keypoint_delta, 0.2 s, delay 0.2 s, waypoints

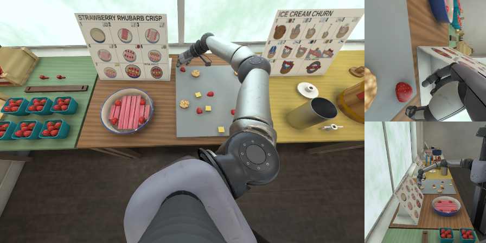R 1 533 589, -17 88 44, -94 0 -35, 26, tips 13 12 104, 13 66 105, 6 37 62, -8 34 55. Base. Head -26 67. Camera 580, 0 92 39, 100 0 0

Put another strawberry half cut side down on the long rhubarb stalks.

R498526499507499502498499501t500497500i500502500m500500500r500500498 B500500500 E500499
